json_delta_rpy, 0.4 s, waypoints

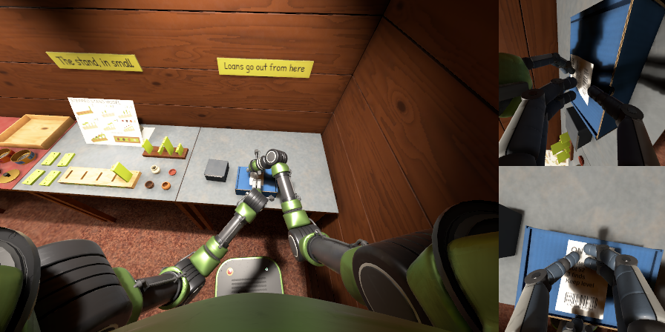R 605 -66 896, 37 4 -93, 12 -99 0, 5, tips 0 -12 145, 12 11 147, -12 10 146. L 504 -64 911, 86 -12 -50, -49 8 -87, 15, tips 0 17 145, 12 -15 146, -12 -16 147. Base. Head -3 56. Camera 101 -4 1686, 56 -3 -83, -6 -100 0

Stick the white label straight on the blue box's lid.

{"right": {"position": {"x": -0.3, "y": -1.1, "z": -7.2}, "rotation": {"roll": -0.1, "pitch": -0.2, "yaw": -0.4}, "grip": 0.09, "thumb": {"thumb_x": 0.0, "thumb_y": -0.1, "thumb_z": 0.3}, "index": {"index_x": 0.0, "index_y": -0.5, "index_z": 0.1}, "middle": {"middle_x": 0.0, "middle_y": 9.1, "middle_z": 4.0}}, "left": {"position": {"x": -2.3, "y": 0.9, "z": -0.6}, "rotation": {"roll": -0.1, "pitch": -0.5, "yaw": 0.0}, "thumb": {"thumb_x": 0.0, "thumb_y": -0.1, "thumb_z": 0.0}, "index": {"index_x": 0.0, "index_y": -0.3, "index_z": -0.1}, "middle": {"middle_x": 0.0, "middle_y": -0.1, "middle_z": 0.0}}, "base": {"forward": -0.3, "left": 0.0, "turn_left": -0.1}}
